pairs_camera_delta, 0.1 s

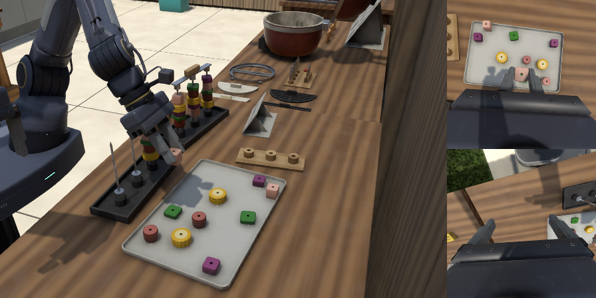R -373 28 658, 0 84 54, 48 -47 74, 110. L -103 9 859, 51 82 26, -40 49 -77, 27. Base. Camera 627, 0 -84 -54

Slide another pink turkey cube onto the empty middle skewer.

R: position x=+0 y=+0 z=+0 rotation rx=-0.1 ry=+0.0 rz=-0.1 | L: position x=-42 y=-42 z=+14 rotation rx=+0.0 ry=-1.1 rz=-0.1 grip=-2 | base forward=+0 left=+0 turn_left=+0.0
